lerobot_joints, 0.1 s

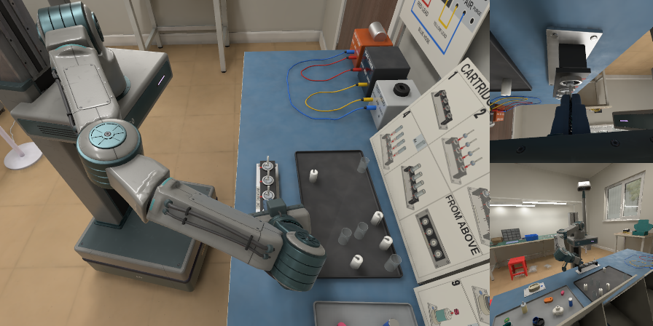R joints 56 98 80 46 -41 108 -121, 565 -211 76, -32 76 -57, -92 -40 -2, 1. Torso joints 532. Base. Camera 617 -579 652, -18 63 -76, 97 22 -4
{"j1.pos": 55.6, "j2.pos": 97.6, "j3.pos": 80.4, "j4.pos": 46.0, "j5.pos": -41.5, "j6.pos": 107.6, "j7.pos": -120.6, "grip.pos": 1, "t1.pos": 532.0, "forward.pos": 0.0, "left.pos": 0.0, "turn_left.pos": 0.0}

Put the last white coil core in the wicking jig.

{"j1.pos": 55.7, "j2.pos": 97.7, "j3.pos": 79.9, "j4.pos": 46.1, "j5.pos": -41.4, "j6.pos": 107.3, "j7.pos": -120.9, "grip.pos": 0, "t1.pos": 534.4, "forward.pos": 0.1, "left.pos": 0.0, "turn_left.pos": 0.0}
